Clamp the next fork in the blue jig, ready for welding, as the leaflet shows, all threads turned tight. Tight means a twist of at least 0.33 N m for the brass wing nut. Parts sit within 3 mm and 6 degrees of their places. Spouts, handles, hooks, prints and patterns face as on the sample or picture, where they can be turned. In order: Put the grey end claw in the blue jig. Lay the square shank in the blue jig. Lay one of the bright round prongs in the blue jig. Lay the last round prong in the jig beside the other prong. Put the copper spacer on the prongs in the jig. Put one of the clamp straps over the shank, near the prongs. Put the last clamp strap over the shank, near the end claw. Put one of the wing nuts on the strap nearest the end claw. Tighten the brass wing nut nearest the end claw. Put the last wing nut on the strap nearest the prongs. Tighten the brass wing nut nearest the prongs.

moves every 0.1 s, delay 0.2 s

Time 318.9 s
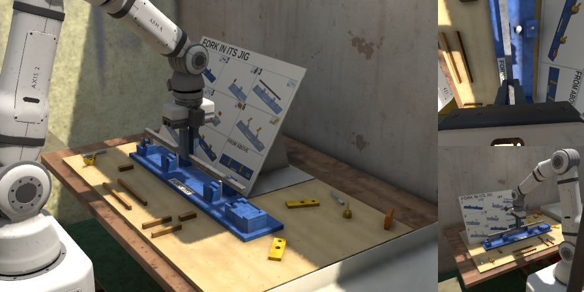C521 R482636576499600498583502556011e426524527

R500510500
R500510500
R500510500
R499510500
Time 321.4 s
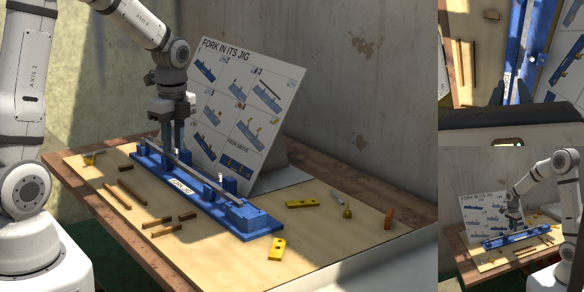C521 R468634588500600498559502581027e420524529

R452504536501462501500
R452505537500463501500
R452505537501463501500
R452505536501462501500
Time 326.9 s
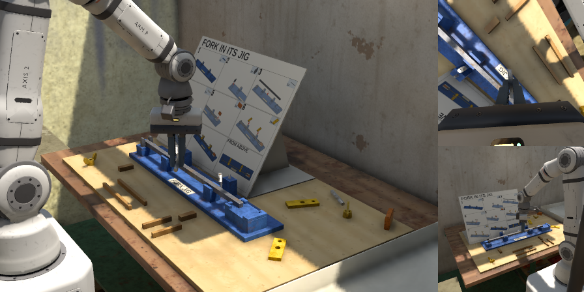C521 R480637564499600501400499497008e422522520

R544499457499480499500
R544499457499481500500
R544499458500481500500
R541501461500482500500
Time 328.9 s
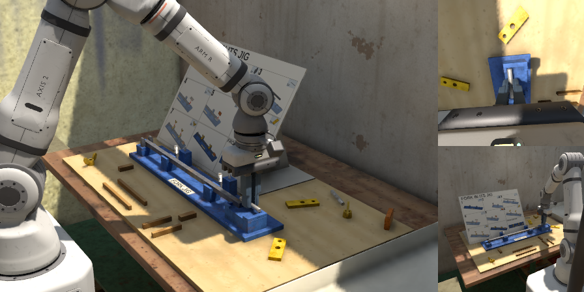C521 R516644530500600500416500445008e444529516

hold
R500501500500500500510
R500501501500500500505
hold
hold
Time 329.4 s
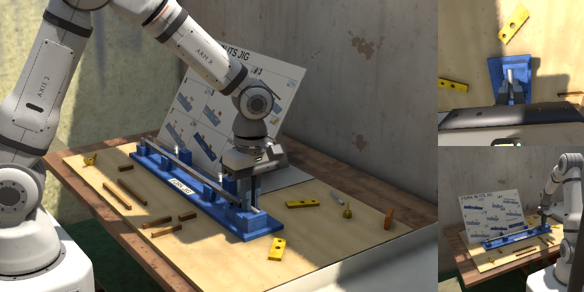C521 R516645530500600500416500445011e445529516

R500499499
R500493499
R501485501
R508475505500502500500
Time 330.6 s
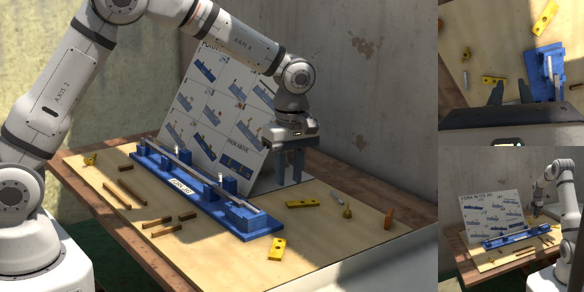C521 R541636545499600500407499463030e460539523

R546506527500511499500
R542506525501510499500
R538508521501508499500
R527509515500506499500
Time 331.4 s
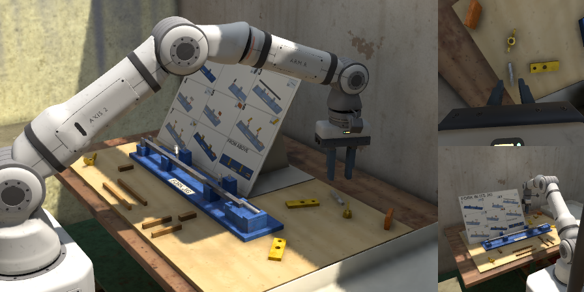C521 R567642561500600499402500483030e482562533

hold
hold
R498507499500499500500
R497514499500497500500
R498521499500497500500
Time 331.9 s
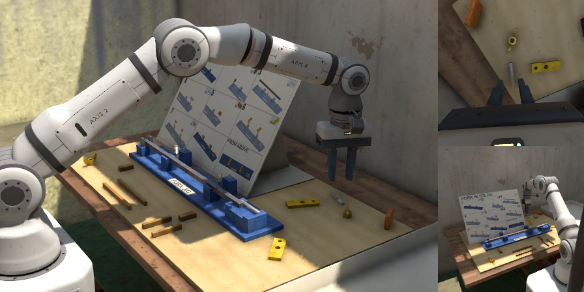C521 R567643561500600500402500482030e482562533

R499523499
R499522499
R500517500
R500509500
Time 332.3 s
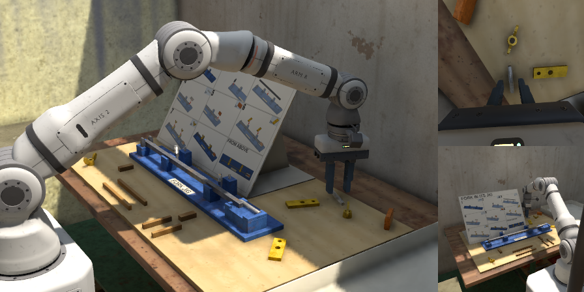C521 R567652561500600500402500480030e483564534

R500503500
hold
R500499500500499500470
R500500500
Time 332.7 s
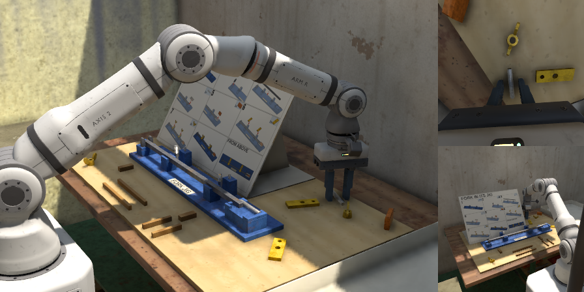C521 R566654561500600500402500480030e483565534

hold
hold
hold
hold
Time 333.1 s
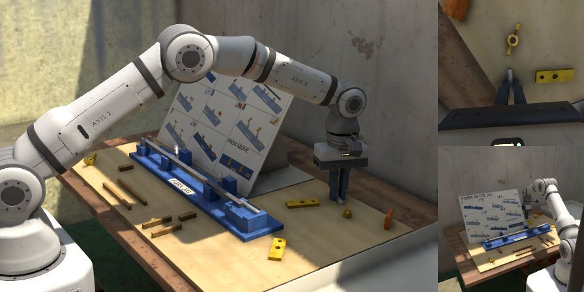C521 R567654561500600500402500479008e484565534

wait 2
R500492500
R498483499
R490471494501498499500
R479467488500496500500
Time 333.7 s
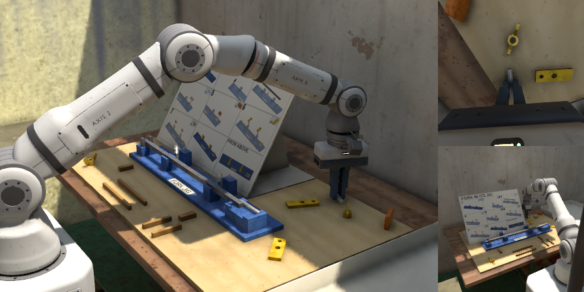C521 R566651561500600500402500479008e483564533

R465473479500494500500
R456486474500492500500
R451493471500491500500
R450494470500490501500
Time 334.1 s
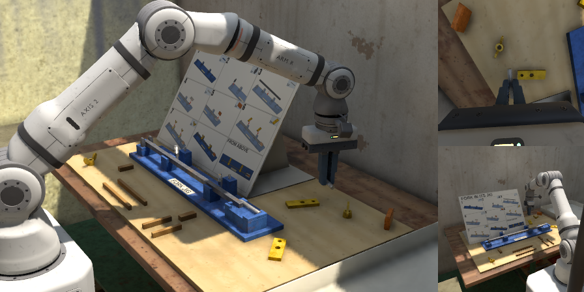C521 R554642553501600500404501471008e471549528

R450494471500490501500
R450494471500490501500
R450494471500491500500
R451494471500491500500
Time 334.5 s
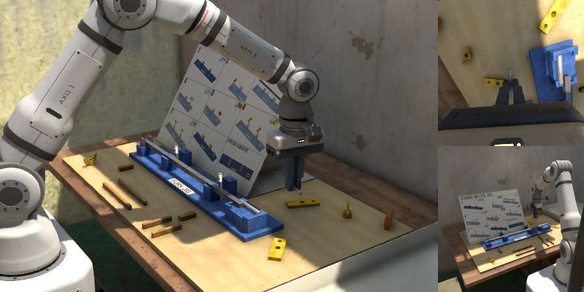C521 R534640541500600501409501458008e456535521

R454496473499491501500
R459498476499492501500
R471503483500494501500
R483506490
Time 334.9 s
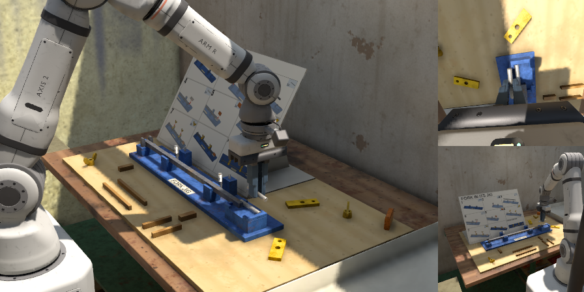C521 R515638530500600500415500447008e441527515

R494506496
hold
R500500500
hold
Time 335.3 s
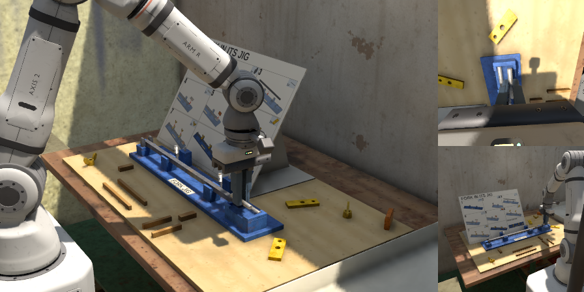C521 R511640527500600500416500445008e438526514

hold
R500503500
R500506500
R500509500
R500509500
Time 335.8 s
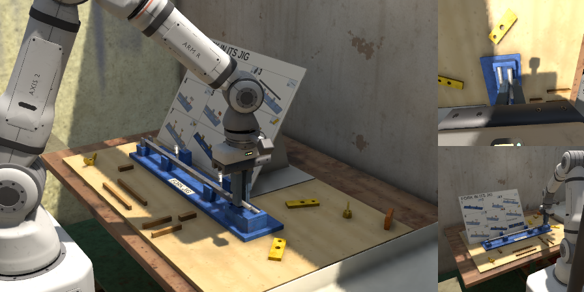C521 R511641527500600500416500445008e439526514

R500508500
R500507500
R500505500
hold
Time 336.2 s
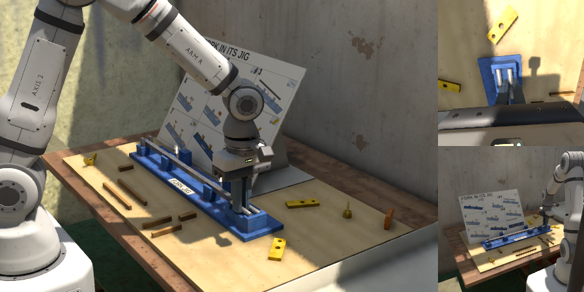C521 R511645527500600500416500445008e441527514

hold
R500501500500500500510
R500501500500500500505
hold
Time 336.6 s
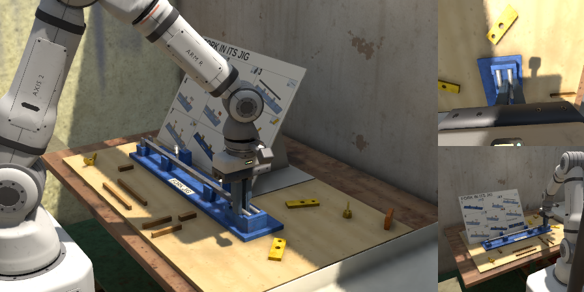C521 R511645527500600500416500445011e441527515

hold
R500496500
R500489500
R507479500500502500500
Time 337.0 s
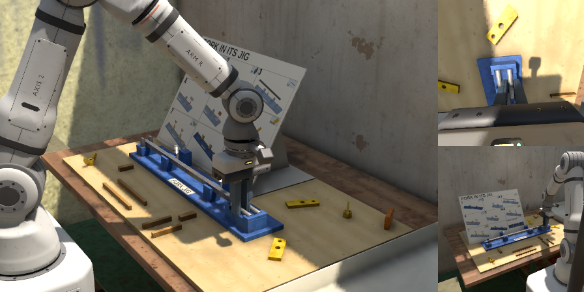C521 R511645527500600500416500445013e441527515

R518471501500506500500
R534475501500512500519
R547489502500517500500
R555501502500520500500
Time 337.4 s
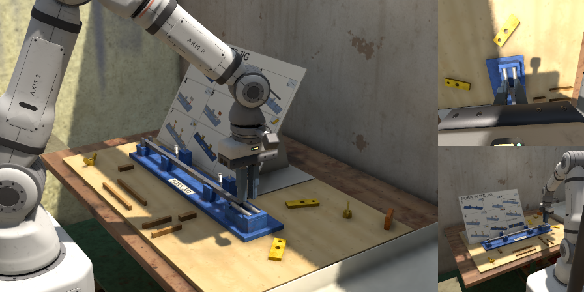C521 R518635528500600500412500452013e441527514

R558505502500521500500
R558504502500521500500
R557504502500521500500
R557505502500521499500
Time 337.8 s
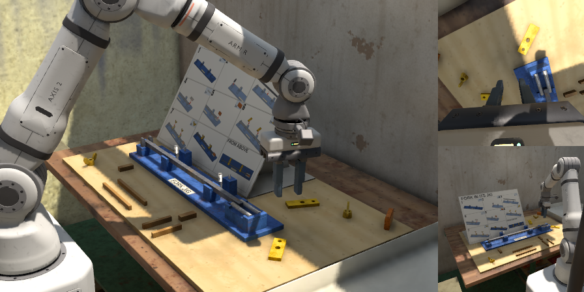C521 R541636529500600500402500479032e459537516

R557505502500520499500
R557504502500520499500
R558504502500521499500
R556504502499520499500
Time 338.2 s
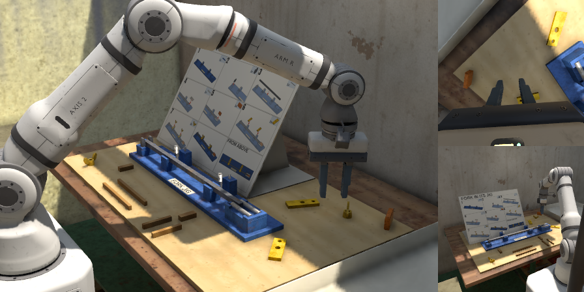C521 R564638530499600500400499508032e476552518

R552505502500518499500
R542507502500515499500
R528509501500510499500
R515508501500505499500
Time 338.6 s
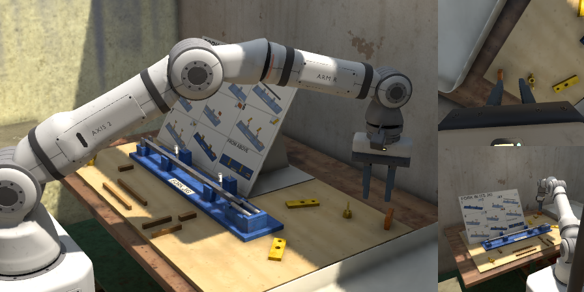C521 R584640531500600500406500533032e493575519

hold
R501501500500501500500
hold
R500500500500500500500
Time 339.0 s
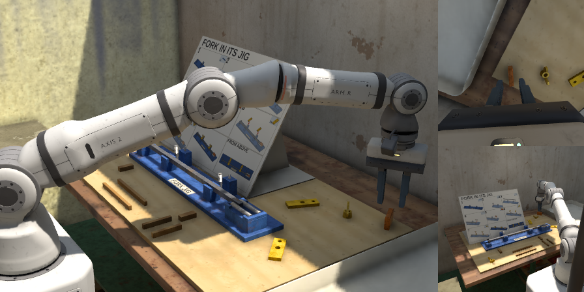C521 R588642531500600500408500538032e496582519

hold
hold
R500499500
hold
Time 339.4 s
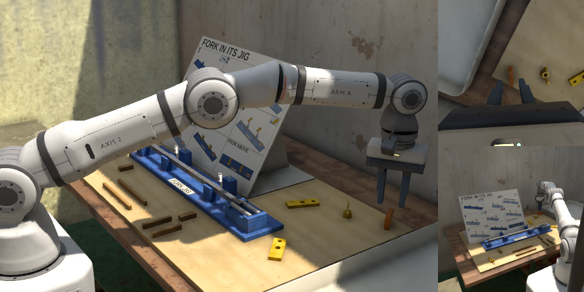C521 R588642531500600500408500538032e496583519

R500499500
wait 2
R499504499
R499509498500501500500
R499515498
R499517499500501500500
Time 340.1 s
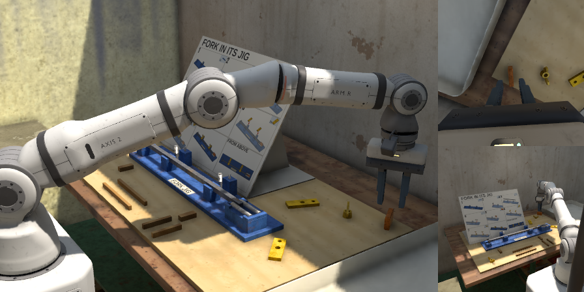C521 R588644531500600500408500538032e496582519

R499516500
R499512500
R500507500
hold
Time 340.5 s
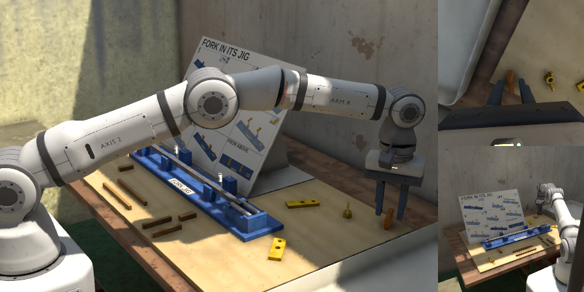C521 R588650530500600500408500539032e496583519

hold
R500499500500500500468
hold
hold
hold
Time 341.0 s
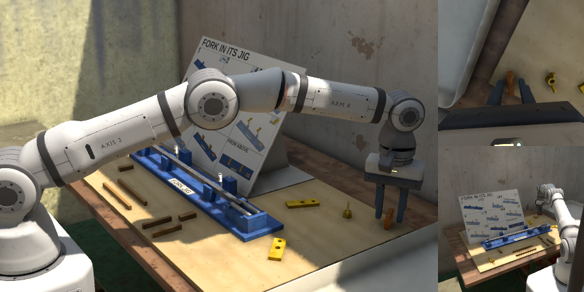C521 R588651530500600500408500539031e496583519

hold
hold
hold
hold
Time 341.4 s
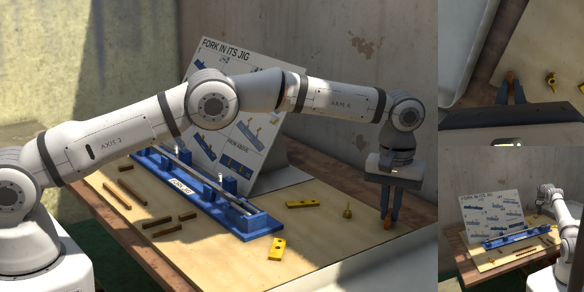C521 R588651530500600500408500539010e496583519

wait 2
R499493500
R498484500
R490472499500496500500
R478466499500492500500
R463472498500486500500
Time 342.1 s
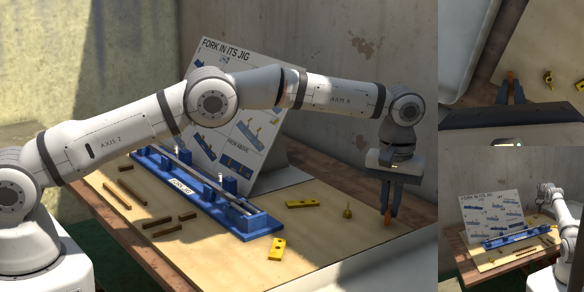C521 R587645530500600500407500538010e495579519

R450484498500481500500
R444493497500479500500
R443494498500478500500
R443495498500478501500
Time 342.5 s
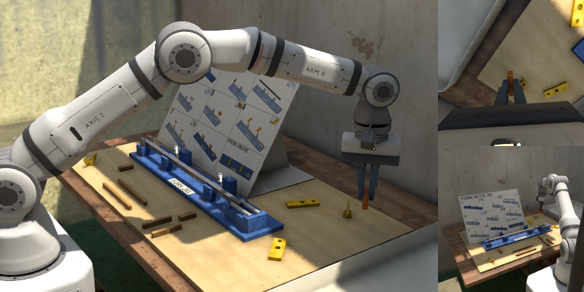C521 R569638529501600500401501515010e480555518

R443495498500478501500
R443495497500479501500
R443494497500479501500
R444494497500479501500
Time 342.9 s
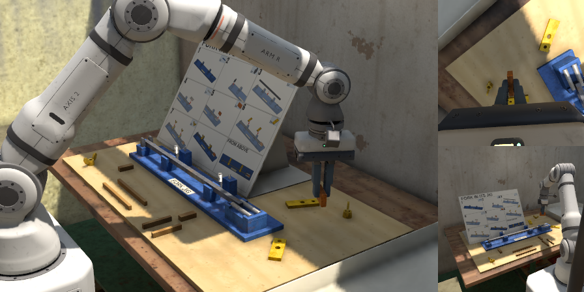C521 R546636528501600500401501484010e462539516

R445495498500479501500
R449496498500480501500
R455499498500483501500
R469503499500488500500
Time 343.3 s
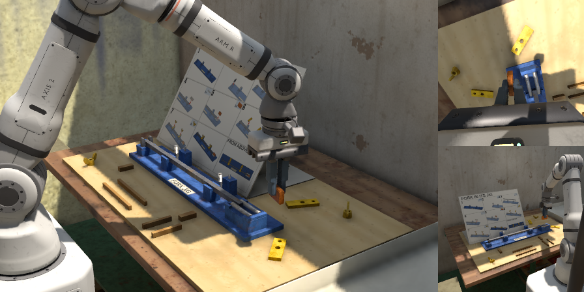C521 R524634527500600500410500456010e445529514

R482506500500493500500
R493505500
R498503499500499501500
hold
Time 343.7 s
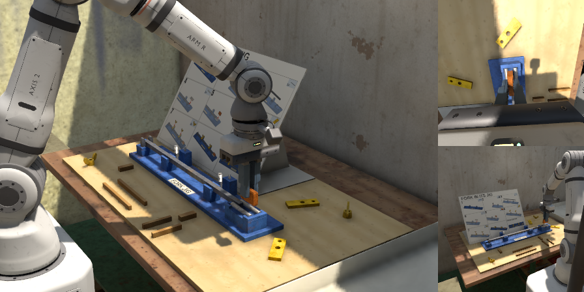C521 R515636527500600500416500446010e438526514

R500499500
hold
R500501500
R501504500
R501507500
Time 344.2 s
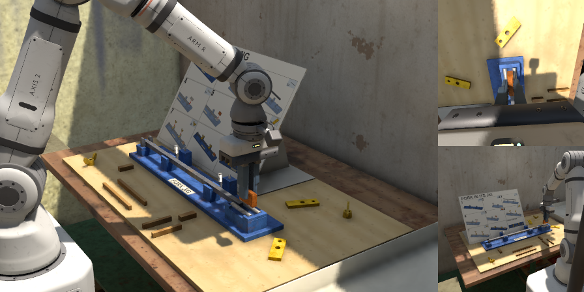C521 R514636527500600500416500445010e439526514

R500509501
R500509500
R500508500
R500506500
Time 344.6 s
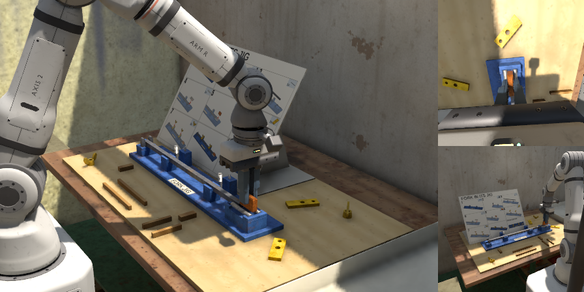C521 R515640527500600500416500445010e441527514

hold
hold
R500500500500500500514
hold
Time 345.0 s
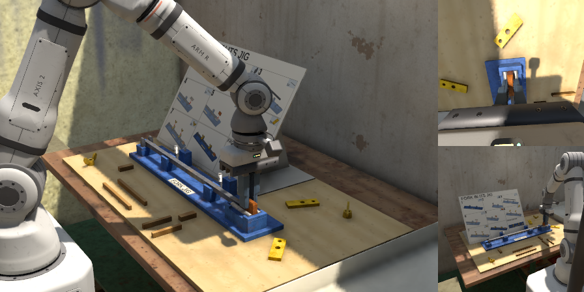C521 R515642527500600500416500445010e442528514

hold
hold
R499499500
R500492500
R501483498500502500520
